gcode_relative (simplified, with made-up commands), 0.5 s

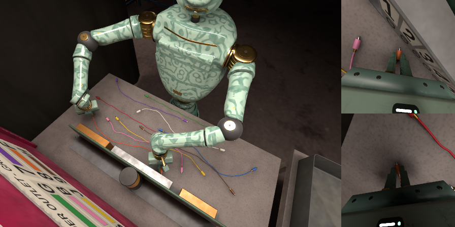R 491 -402 17, -9 -22 -97, -79 61 -7, 12. L 554 136 16, 27 20 -94, 58 -81 0, 12. Base. Camera 692 236 842, -47 -23 -85, -50 86 4

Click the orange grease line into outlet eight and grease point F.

T1 G91 G1 X0.8 Y4.7 Z44.4 A0.0 B0.0 C10.2 S0.4
T2 G91 G1 X-10.1 Y0.0 Z12.5 A0.0 B0.0 C0.0 S0.5
